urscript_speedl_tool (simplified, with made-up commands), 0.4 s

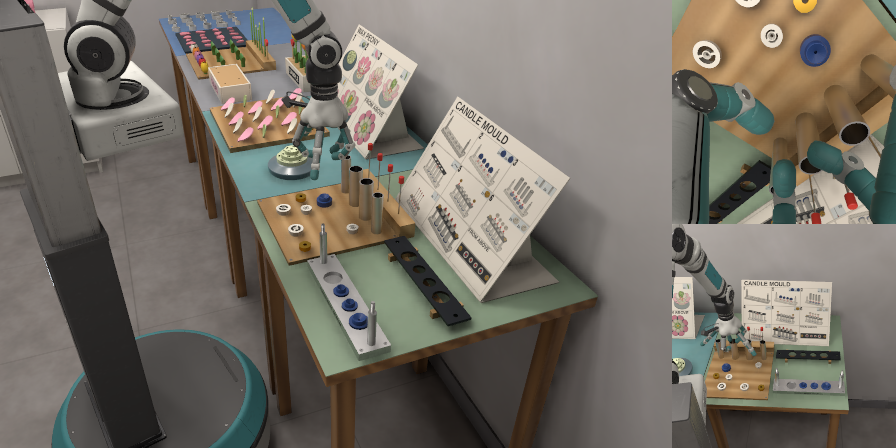R -28 639 1217, 0 100 -1, 99 0 13, 35, tips 0 -25 132, 111 -36 130, 15 21 133, -15 21 132, -113 -36 129. Camera 799, 0 56 83, 100 0 0

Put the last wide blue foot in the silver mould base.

speedl(in_tool([0.101, 0.000, 0.195, -0.01, 0.00, 0.65]), a=5)
rq_move(199)
set_thumb([0.000, 0.000, 0.000])
set_index([0.000, 0.000, 0.000])
set_middle([0.000, 0.000, 0.000])
set_ring([0.000, 0.000, 0.000])
set_little([0.000, 0.000, 0.000])
